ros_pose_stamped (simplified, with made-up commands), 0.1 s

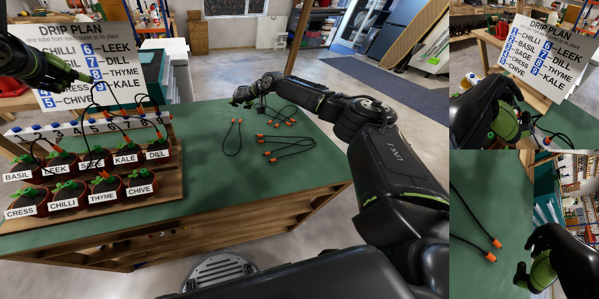R 712 -228 88, 48 -18 -86, 43 90 5, 13, tips 18 27 106, 17 67 107, 6 43 74, -10 41 66, -21 39 59. L 563 254 323, 57 -40 -72, -57 -82 0, 11, tips 17 -29 106, 17 -65 107, 6 -44 74, -10 -40 66, -22 -39 60. Base. Camera 100 -16 492, 65 -14 -74, -21 -98 0
right_pose: {position: {x: 0.7119, y: -0.2284, z: 0.0884}, orientation: {x: 0.217, y: 0.940, z: -0.035, w: 0.262}}
right_gripper: {position: 0.0130}
right_thumb: {thumb_x: 0.0175, thumb_y: 0.0273, thumb_z: 0.1065}
right_index: {index_x: 0.0175, index_y: 0.0673, index_z: 0.1074}
right_middle: {middle_x: 0.0065, middle_y: 0.0433, middle_z: 0.0739}
right_ring: {ring_x: -0.0097, ring_y: 0.0406, ring_z: 0.0659}
right_little: {little_x: -0.0210, little_y: 0.0394, little_z: 0.0593}
left_pose: {position: {x: 0.5628, y: 0.2544, z: 0.3234}, orientation: {x: 0.885, y: -0.274, z: 0.358, w: 0.113}}
left_gripper: {position: 0.0109}
left_thumb: {thumb_x: 0.0175, thumb_y: -0.0286, thumb_z: 0.1065}
left_index: {index_x: 0.0175, index_y: -0.0654, index_z: 0.1074}
left_middle: {middle_x: 0.0065, middle_y: -0.0436, middle_z: 0.0741}
left_ring: {ring_x: -0.0096, ring_y: -0.0402, ring_z: 0.0660}
left_little: {little_x: -0.0215, little_y: -0.0393, little_z: 0.0597}
base: {forward: 0.0000, left: 0.0000, turn_left: 0.000}

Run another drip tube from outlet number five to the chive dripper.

right_pose: {position: {x: 0.7167, y: -0.2280, z: 0.0463}, orientation: {x: 0.181, y: 0.944, z: -0.052, w: 0.271}}
right_gripper: {position: 0.0129}
right_index: {index_x: 0.0175, index_y: 0.0674, index_z: 0.1074}
right_middle: {middle_x: 0.0065, middle_y: 0.0433, middle_z: 0.0740}
right_ring: {ring_x: -0.0098, ring_y: 0.0402, ring_z: 0.0653}
right_little: {little_x: -0.0207, little_y: 0.0394, little_z: 0.0593}
left_pose: {position: {x: 0.5630, y: 0.2547, z: 0.3236}, orientation: {x: 0.885, y: -0.274, z: 0.359, w: 0.113}}
left_gripper: {position: 0.0114}
left_thumb: {thumb_x: 0.0174, thumb_y: -0.0285, thumb_z: 0.1065}
left_index: {index_x: 0.0174, index_y: -0.0652, index_z: 0.1074}
left_middle: {middle_x: 0.0064, middle_y: -0.0436, middle_z: 0.0736}
left_ring: {ring_x: -0.0097, ring_y: -0.0403, ring_z: 0.0662}
left_little: {little_x: -0.0214, little_y: -0.0386, little_z: 0.0597}
base: {forward: 0.0000, left: -0.0001, turn_left: 0.000}
